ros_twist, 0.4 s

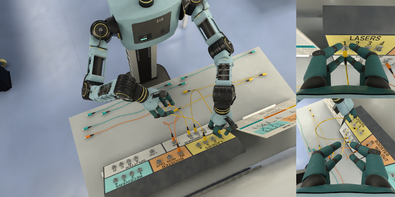R 522 -99 300, 36 61 -71, 87 -50 0, 19, tips 19 -18 131, 19 18 131, -19 18 131, -19 -18 131. L 674 99 175, 46 0 -89, 0 -100 0, 14, tips 19 15 131, 19 -15 131, -19 -10 129, -19 9 130. Base. Camera 767 -259 1075, -37 12 -92, 37 93 -3

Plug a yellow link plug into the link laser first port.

right_twist: {linear: {x: 0.000, y: 0.000, z: 0.000}, angular: {x: 0.00, y: 0.00, z: 0.00}}
right_gripper: {position: 0.019}
right_thumb: {thumb_x: 0.000, thumb_y: 0.000, thumb_z: 0.000}
right_index: {index_x: 0.000, index_y: 0.000, index_z: 0.000}
right_middle: {middle_x: 0.000, middle_y: 0.000, middle_z: 0.000}
right_ring: {ring_x: 0.000, ring_y: 0.000, ring_z: 0.000}
left_twist: {linear: {x: 0.010, y: 0.000, z: -0.008}, angular: {x: 0.00, y: 0.00, z: 0.00}}
left_gripper: {position: 0.014}
left_thumb: {thumb_x: 0.000, thumb_y: 0.000, thumb_z: 0.000}
left_index: {index_x: 0.000, index_y: 0.000, index_z: 0.000}
left_middle: {middle_x: 0.010, middle_y: -0.002, middle_z: 0.001}
left_ring: {ring_x: 0.000, ring_y: 0.000, ring_z: 0.000}
cmd_vel: {linear: {x: 0.000, y: 0.000}, angular: {z: 0.000}}
